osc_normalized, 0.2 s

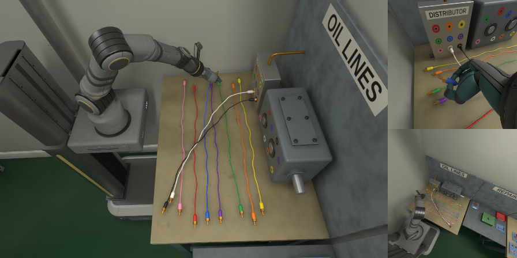R 486 207 98, 24 62 -75, 73 -62 -28, 2, tips 14 29 90, 15 49 91, 5 38 53. Base. Camera 431 -516 810, -5 54 -84, 100 -1 -7

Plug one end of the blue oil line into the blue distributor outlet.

[0.136, -0.084, 0.045, 0.075, 0.090, -0.270, 0.99, 0.005, 0.013, -0.012, 0.002, -0.010, -0.007, 0.000, 0.000, 0.000, 0.000, 0.000, 0.000]
